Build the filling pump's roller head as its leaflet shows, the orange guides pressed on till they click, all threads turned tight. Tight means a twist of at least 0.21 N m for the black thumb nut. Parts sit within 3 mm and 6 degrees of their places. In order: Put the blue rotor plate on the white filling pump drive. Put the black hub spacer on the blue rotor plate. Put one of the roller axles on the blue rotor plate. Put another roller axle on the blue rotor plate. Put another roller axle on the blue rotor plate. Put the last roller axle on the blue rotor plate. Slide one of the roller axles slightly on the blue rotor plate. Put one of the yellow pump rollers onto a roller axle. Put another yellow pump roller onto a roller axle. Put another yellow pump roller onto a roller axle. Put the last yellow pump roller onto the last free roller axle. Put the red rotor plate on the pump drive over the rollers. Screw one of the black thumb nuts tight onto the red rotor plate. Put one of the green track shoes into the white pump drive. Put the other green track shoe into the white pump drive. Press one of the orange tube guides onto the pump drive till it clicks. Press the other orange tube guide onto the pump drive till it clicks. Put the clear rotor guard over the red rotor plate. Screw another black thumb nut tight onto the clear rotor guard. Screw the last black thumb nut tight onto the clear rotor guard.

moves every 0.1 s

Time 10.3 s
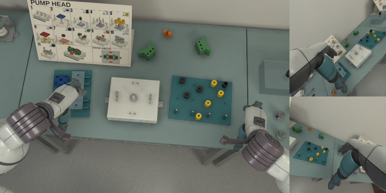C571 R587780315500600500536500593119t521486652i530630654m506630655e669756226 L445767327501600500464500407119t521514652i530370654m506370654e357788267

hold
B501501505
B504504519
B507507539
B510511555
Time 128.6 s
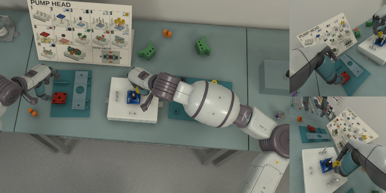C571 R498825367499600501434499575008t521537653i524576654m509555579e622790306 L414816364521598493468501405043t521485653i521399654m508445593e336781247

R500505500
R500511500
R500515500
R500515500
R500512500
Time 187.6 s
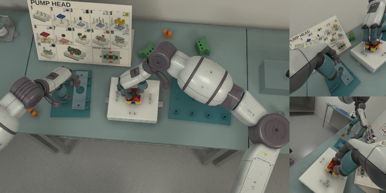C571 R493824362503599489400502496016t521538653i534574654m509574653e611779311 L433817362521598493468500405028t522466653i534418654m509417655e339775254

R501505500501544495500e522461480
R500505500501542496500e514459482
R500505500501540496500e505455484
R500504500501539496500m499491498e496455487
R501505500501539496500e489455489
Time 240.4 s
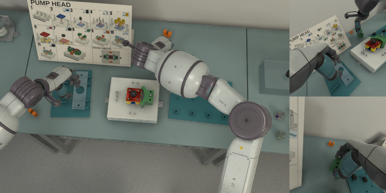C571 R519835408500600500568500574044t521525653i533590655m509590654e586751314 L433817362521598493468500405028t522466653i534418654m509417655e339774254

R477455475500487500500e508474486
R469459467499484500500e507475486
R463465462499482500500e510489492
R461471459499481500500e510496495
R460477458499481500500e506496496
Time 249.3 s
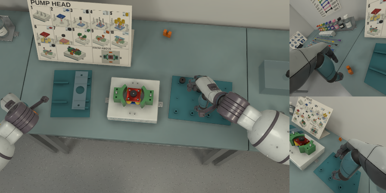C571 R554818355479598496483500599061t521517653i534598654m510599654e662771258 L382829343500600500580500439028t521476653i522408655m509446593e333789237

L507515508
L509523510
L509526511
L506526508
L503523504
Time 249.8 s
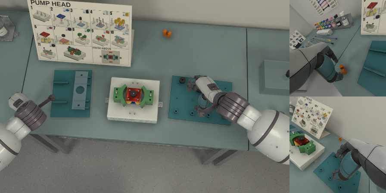C571 R554818355479598496483500599061t521517653i534598654m510599654e662771258 L386840348499600499580500440028t521476653i522408655m509446593e335785243

L501517501
L501511500
L500505500
L500502500
hold
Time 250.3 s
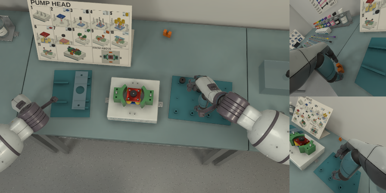C571 R554818355479598496483500599061t521517653i534598654m510599654e662771258 L386845348500600500580500440028t521476653i522408655m509446593e335786243

hold
Lt500495500i500503500
Lt500493500i500505500
hold
L500500500500499500500t500495500i501505500
Lt500495500i501505500
L500500500500500500500
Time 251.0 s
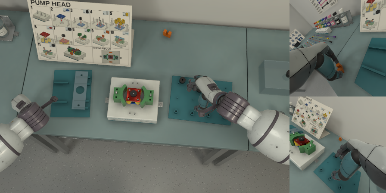C571 R554818355479598496483500599061t521517653i534598654m510599654e662771258 L386845348500600500581500441018t522468654i523414655m509446593e335786243

Lt500495499i500505499m500500499
Lt501483495i502517496m500500497
Lt503471490i505529491m500501496
Lt503468488i505532488m500500496
Lt503467488i505533488m500500496
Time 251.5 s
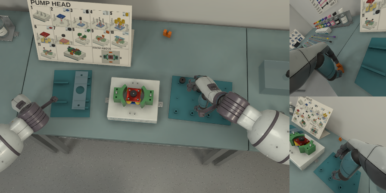C571 R554818355479598496483500599061t521517653i534598654m510599654e662771258 L386845348500600500580500440014t521465653i523416654m509446589e335786243

Rt500504500i500497500m499497500 L501495500500501500500m500500496
Rt500507500i500493500m499493500 L501485500500503500500m500500496
Rt500510500i500490500m500490500 L507477497500507500500m500500496
Rt500500501i500499500m501500500 L517474492500513500500
Rt500506500i500498500m500498500 L531476485500522500500m500500496
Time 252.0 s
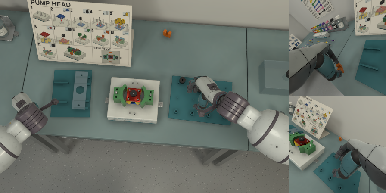C571 R554818355479598496483500599045t522525653i534590655m509591654e662771258 L389838347500600500574500433014t521465653i523416654m509446583e334786241

Rt500499500i500499500m500499500 L544480479500530499500
Rt500504500i500495500m500495500 L551485476500535499500
Rt500504500i500495500m500495500 L553490475500536499500t505467489m500499498
Rt500507499i500497499m500498499 L551493478500537499500
Rt501516497i499493499m499493498 L550495481500537499500
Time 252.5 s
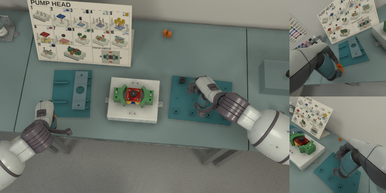C571 R554818355479598496483500599036t522531653i534586654m509587654e662771258 L416830335499600501519501402014t521465653i523416654m509445579e333791235

Rt500501500i500499500m500499500 L549496485499538498500
Rt500503500i500498500m500497500 L549496489499538498500
Rt499492502i500503501m500502502 L549496494499537498500
L550496497500537498500e505481520
Rm500502501 L550496501499537498500e508477528
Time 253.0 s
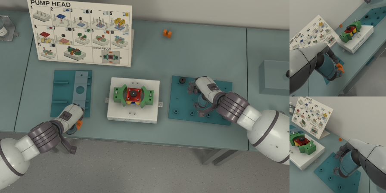C571 R554818355479598496483500599034t521531653i533585655m509586655e661771258 L438828330499600501461501408014t522465653i523416654m509445579e334785240

L550497504499537498500e512473535
L550496508499537498500
L551496511500537498500
L552496514500537498500
L554496517499537498500e535472560
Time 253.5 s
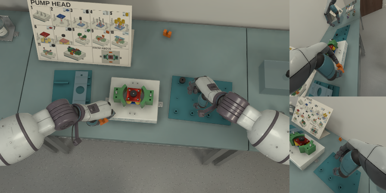C571 R554818355479598496483500599036t521530654i533586655m509586655e661771258 L466825334501600501410501456014t522465653i523416654m509445579e344768262

L553496519499535499500e540480563
L551497519499532499500
L545498517499526499500
L538498514499520499500
L529498510500514499500
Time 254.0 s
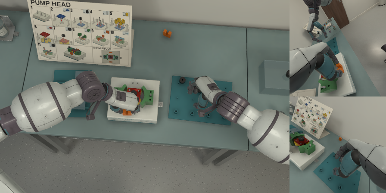C571 R554818355479598496483500599036t521530654i533586655m509586655e661771258 L489824343501600499400501501014t522465653i523416654m509445579e364760290

L520498507500509499500
L511499504500505499500
hold
hold
hold
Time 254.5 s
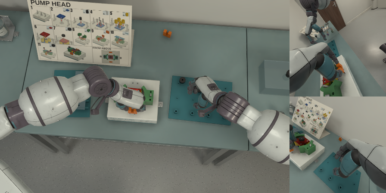C571 R554818355479598496483500599036t521530654i533586655m509586655e661771258 L493823344502600499400502508014t522465653i523416654m509445579e369760295

hold
hold
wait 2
L499506499501499500500
L498513498502498499500
L498515498
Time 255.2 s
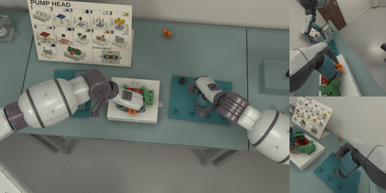C571 R554818355479598496483500599036t521530654i533586655m509586655e662771258 L492827343503600500400503506014t522465653i523416654m509445579e368761295

L499511499
L500506500501500500500
hold
hold
hold
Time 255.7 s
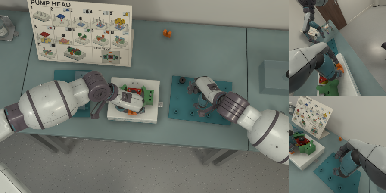C571 R554818355479598496483500599036t521530654i533586655m509586655e662771258 L492829343503600501400503506014t522465653i523416654m509445579e367762294

L500502500
L501504500
L501506500
L500507500
L500509500
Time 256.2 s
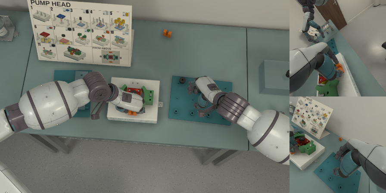C571 R554818355479598496483500599036t521530654i533586655m509586655e661771258 L492830344503600502400503506014t521465653i523416654m509445579e368762295

L500510500
L500511500
L500512500
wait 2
L500509500
L500505500
L500502500
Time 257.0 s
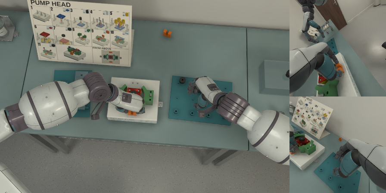C571 R554818354479598496483500599036t521530654i533586655m509586655e662771258 L492830344503600502400503506014t521465653i523416654m509445579e368762295

L501499500
L500497500
L500496500
L500496500
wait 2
L500498500t501483496i502517496
L500500500t500501500i500501500
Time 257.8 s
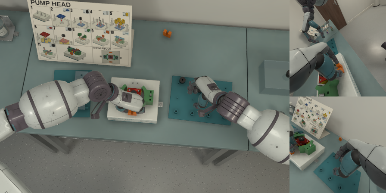C571 R554818355479598496483500599036t521530654i533586655m509586655e662771258 L492830344503600501400503506015t522466653i523416655m509445579e368762295

Li500499500
L500500500500501500500
Lt500500499i500500499
Lt500501500i500499500
Lt500505500i499496500m500500501
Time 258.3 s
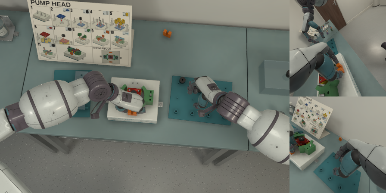C571 R554818355479598496483500599036t521530654i533586655m509586655e662771258 L492829344503600501400503507019t522469653i522413654m509445579e368762295

Lt500508500i499494500m500501506
Lt500506500m500502509
Lt500502500i500499500m500501509
Lm500500507
R499501505t500504500i500496500m500496500 L500496500i500502500m500499505
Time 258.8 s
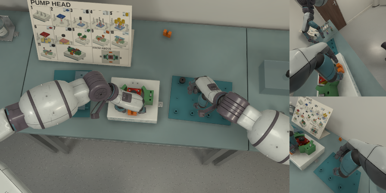C571 R554818355479598496483500599036t521530654i533586655m509586655e662771258 L492829344503600501400503507026t521474653i522409655m509446590e368762295

R497502514500502499500t501508499i500497500m500496499 L500487499
R494504526500504498500t500503500i500498500m500498500e487492521 L497480501500497500500
R491506538500506498500t500501500i500499500m500499500e480489530 L490480504499494500500
R489507549501509497500e473488538 L476485508497486500500
R487509557501511496500e466490545 L459489514496477499500
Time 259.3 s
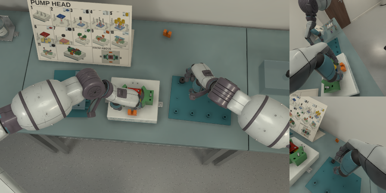C571 R551821372482598498493501600029t521534653i533583655m509583655e654767270 L486821345502600499400502493026t521474653i522410655m509446592e365759290

R486510561501513495500e461492548 L448492517495470499500
R485510562501514494500e456492549 L446495517495467499500e469508461
R485509563501515494500e452494548 L449496516495466499500
R486509563500515494500e447494547 L451497516495465498500
R486510564500515494500e444498545 L450496516495465497500
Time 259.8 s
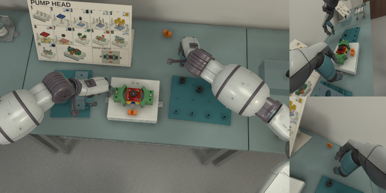C571 R544826404490600500517502598029t521534654i533582655m509583655e631764294 L461819354508599491421501439026t521474653i522410655m509446592e350762272

R485509564501515494500e440499543 L449496516496465497500
R485511562501514494500e437504541 L448497515497466496500
R486509561501513495500e436505536 L448496516498468496500
R488509555500511496500 L453498513498474497500
R490507547500508496500 L465498511499482498500
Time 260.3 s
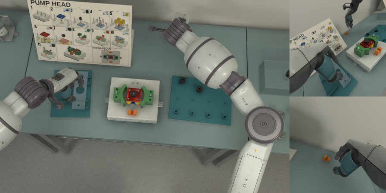C571 R537831433498600499538502592029t521534654i533582655m509583655e600766314 L436817361520598492462501407026t521474653i522410655m509446592e341770256

R493505536501506497500 L479498507499490500500
R496504525 L492499503500496501500
R499501515502502499500 L499499500
R500501506
hold
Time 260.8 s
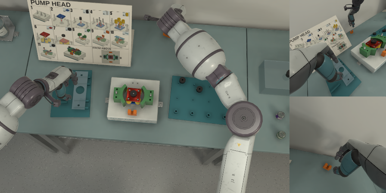C571 R536832442500600500543501590029t521534654i533582655m509583655e586771320 L433817363520598493468500405026t521474653i522410655m509446592e340771253

hold
hold
hold
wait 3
R497507502
R493514504e491504503
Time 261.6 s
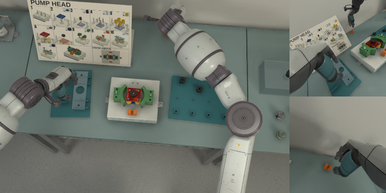C571 R535834443500600500543500590029t521534654i533582655m509583655e586771320 L433817362520598493468500405026t521474653i522410655m509446592e340771254

R491524505500499500500
R491526505
R493527503500499500500
R496522502
R499515501
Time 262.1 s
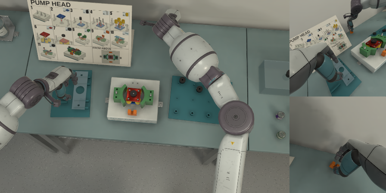C571 R532845445500600500541500591029t521534654i533582655m509583655e582777322 L433817363520598493468500405026t521474653i522410655m509446592e340771254

R500511500
hold
hold
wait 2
R500500500t500502500i500498500m500498500
Rt500506500i500494500m500494500
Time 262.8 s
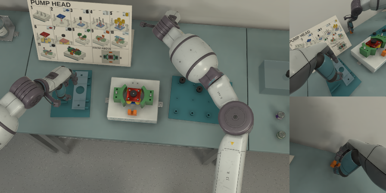C571 R532847445500600500541500591027t522535654i533581655m509582655e582779322 L433817363520598493468500405026t521474653i522410655m509446592e340771253

hold
Rt500505500i500494500m500494500
Rt500505500i500494500m500494500
Rt500505500i500494500m500494500
Rt500502500i500494500m500494500
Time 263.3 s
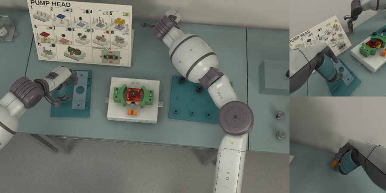C571 R532847445500600500541500591012t522540654i533573655m509573655e582779322 L433817363520598493468500405026t521474653i522410655m509446592e340771254

Rt500507498i500497499m500497499
Rt501518494i499493497m499493496
Rt503529489i498489495m499489493
Rt503530488i498487495m499487493
Ri497486495m499485493 Lt500501500i500498500m500500501
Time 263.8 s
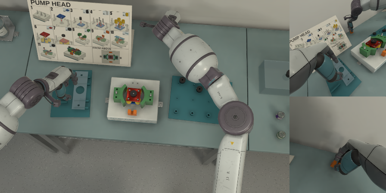C571 R532848445500600500541500591009t522543653i534572655m509573655e582779322 L433817363520598493468500405026t521474653i522410655m509446592e340771254

Lt500509501i501489502m499499514
Ri497485494 Lt500523502i502477502m498487538
Lt500534499i506471500m497456556
Li509474498m500436546
Lt500519497m502443523
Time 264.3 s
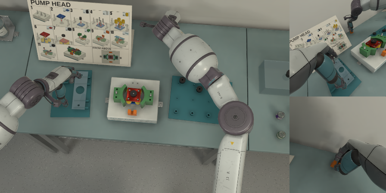C571 R532847445500600500541500591009t521543653i533572655m509573655e582779322 L433817363520598493468500405101t521507653i529375655m507396653e340771254

Li506491498m503464505
Lm502482500
hold
hold
hold
R499492499 Lt500493502i500502501m500502500
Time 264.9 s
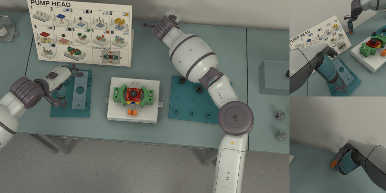C571 R532847445500600500541500591009t521543653i533572655m509573655e582779322 L433817363520598493468500405119t521514652i533370654m509370655e340771254

R498484496e501489499 Lt500490501i500506501m500506500
R492480486500498500500e508482496 Lt500487501i500509501m500509500
R486482474500496500500e516480493 Lt500488500i500510500m500511500e500498499
R478485461499494500500e523481490 Lt500489500i500510500m500511500
R473486451499493500500e524481490 Lt500490500i500510500m500511500
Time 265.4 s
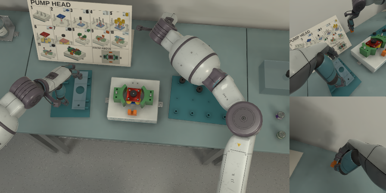C571 R526839435500600500537500593009t521543653i533572655m509573655e588771319 L433817362520598493468500405094t521497653i533383655m509382655e340771253

R469486446499492500500e523479488 Li500510500m500511500e499502500
R468486445499491500500e520479488 Lt500494500i500511500m500511500
R468488445498490500500e517483489 Lt500496500i501504500m500505500
R468488445498490500500e512484491 Li501504500m500505500
R469488446498491500500e510484491 Lt500499500i500501500m500501500
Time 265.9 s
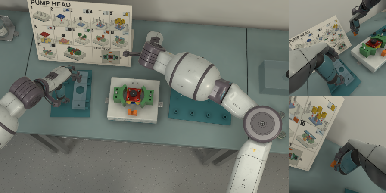C571 R511833408501600501522499598009t521543653i533572655m509573655e598761313 L433817362520598493468500405072t521488653i534395655m509395655e340771254

R470488447498491500500e507484492 Lt500489500i499507500m500507499
R473489451498492500500e504487494 Lt500499500i500502500m500501500
R476491457498494500500t504528489e502489495 Lt500493500i500504500m500504500
R480492466499495500500e500492497 Lt500504500i500498500m500498501
R484494473499496500500e499493498 Li500499500m500499500
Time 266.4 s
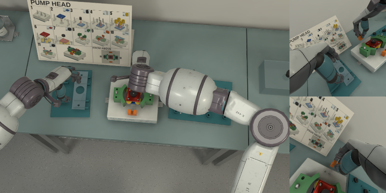C571 R498827385501600500510500599009t521543653i533572655m509573655e600755310 L433817362520598493468500405062t522482653i533400655m509400655e340771254

R489495481e497494499
R492497487
R496499493
hold
hold
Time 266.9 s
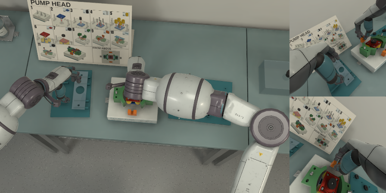C571 R495826379501600500508500600009t521543653i533572655m509573655e599753310 L433817363520598493468500405067t521486653i533398655m509398654e340771254

hold
hold
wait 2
R500507500500501501500
R501513501499503502500
R501516501499503502500
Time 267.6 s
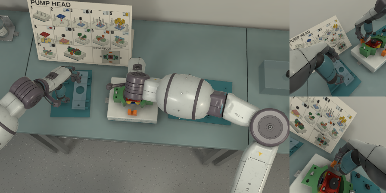C571 R495829379499600498511502599009t521543653i533572655m509573655e600755310 L433817362520598493468500405067t521486653i533398655m509398654e340771254

R501511501
R500507500
R500502499
hold
hold
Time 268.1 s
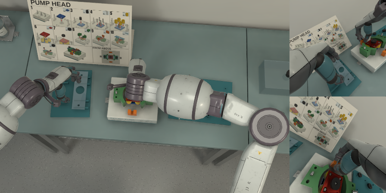C571 R495832379499600499511502599009t522543653i533572655m509573655e600757311 L433817363520598493468500405067t521486653i533398655m509398654e340771254

hold
R500502500
R500504500
R500506500e500500500
R500507500e500500500
R500509500
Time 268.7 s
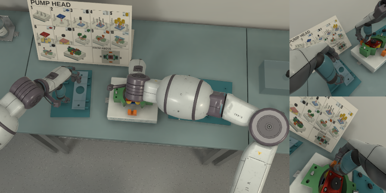C571 R495832379499600499511501599009t521543653i533571654m509573654e600757311 L433817362520598493468500405067t521486653i533398655m509398654e340771254

R500511500
R500512500
R500512500
R500512501
hold
R500509500
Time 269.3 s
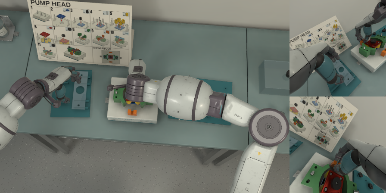C571 R495833379498600499511501599008t521543653i533571654m509572654e600757311 L433817362520598494468500405067t521486653i533398655m509398654e340771254

R500506500
R500503500
R500500500
R500498500
R500496500
R500496500
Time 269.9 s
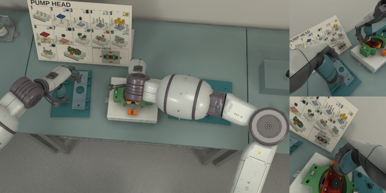C571 R495832379499600499511502599009t521543653i533571654m509572654e600757311 L433817363520598493468500405067t521486653i533398655m509398654e340771254

R500496500
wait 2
R500498500t501515495i499493498m499493497
R500500500t500501500i500500501m500499500
R500500501500501500500t500499500i500501500m500501500
R500500502
Rt500500499i500501499m500501499
Ri500502500m500502500
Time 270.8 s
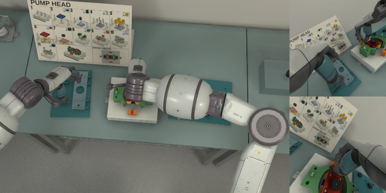C571 R495832380499600499512501599014t521539654i533572654m509573654e599757311 L433817363520598493468500405067t521486653i533398655m509398654e340771254

Rt501498499i500505500m500505500
Rt501497499i500506500m500505500
Rm500504500
Rt500499500
hold
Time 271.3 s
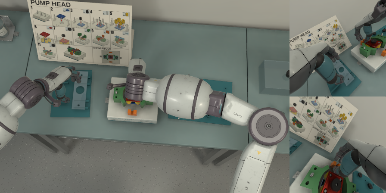C571 R495832380499600499512501599023t522536653i533579654m509579654e599757311 L433817363520598493468500405067t521486653i533398655m509398654e340771254

R500496500t500501500e500494498 L500501502500503500500
R500487500t500501500 L501503505500507501500
R503478499 L503505509501513502500
R507475497500498501500 L504508513502519503500
R518476493500497502500e524492486 L504509515502525503500
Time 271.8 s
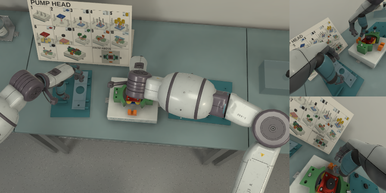C571 R496824379498600499510501599022t522536653i533579654m509579654e601754309 L434819366515598491448501414067t521486653i534398655m509398654e342769258

R531479487500496504500e540494478 L504510516502529504500
R544484482501494505500e554499470 L505510515503532504500
R553489478501492505500e564507463 L506510514504533504500
R558495476500492506500e567515458 L505511513504533503500
R559499476499492506500e567522454 L504512513504532502500
